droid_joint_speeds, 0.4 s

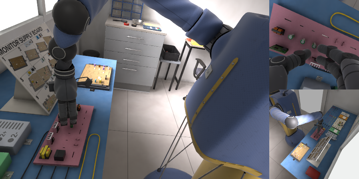R joints 112 8 -109 107 -68 17 70, 649 125 69, -2 1 -100, -46 89 1, 13, tips 0 -18 177, 15 17 178, -15 17 178. Torso joints 577. Camera 427 577 531, 0 -84 -53, -98 -11 17

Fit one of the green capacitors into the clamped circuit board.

[-0.01, 0.00, -0.01, 0.01, 0.01, -0.02, 0.01, 0.92, 0.000, 0.000, 0.000, 0.000, 0.000, 0.000, 0.000, 0.000, 0.000, 0.000]
